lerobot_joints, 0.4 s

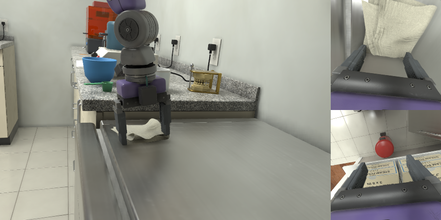R joints -36 39 -2 79 -16 74 40, 451 53 1071, 0 0 -100, 0 100 0, 94. L joints 56 11 -15 124 -23 19 -45, 141 543 872, -2 15 -99, -9 98 15, 90. Torso joints 204. Camera 673 379 1082, -90 35 -26, 34 94 10
{"right_j1.pos": -35.7, "right_j2.pos": 38.7, "right_j3.pos": -2.5, "right_j4.pos": 79.3, "right_j5.pos": -15.7, "right_j6.pos": 74.0, "right_j7.pos": 39.5, "right_grip.pos": 100, "left_j1.pos": 56.2, "left_j2.pos": 11.3, "left_j3.pos": -14.9, "left_j4.pos": 124.0, "left_j5.pos": -23.1, "left_j6.pos": 19.5, "left_j7.pos": -44.6, "left_grip.pos": 96, "t1.pos": 204.3}

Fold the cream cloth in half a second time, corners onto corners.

{"right_j1.pos": -35.7, "right_j2.pos": 38.7, "right_j3.pos": -2.5, "right_j4.pos": 79.2, "right_j5.pos": -15.7, "right_j6.pos": 74.0, "right_j7.pos": 39.5, "right_grip.pos": 100, "left_j1.pos": 55.2, "left_j2.pos": 11.4, "left_j3.pos": -15.6, "left_j4.pos": 125.2, "left_j5.pos": -24.2, "left_j6.pos": 18.5, "left_j7.pos": -43.1, "left_grip.pos": 85, "t1.pos": 204.2}
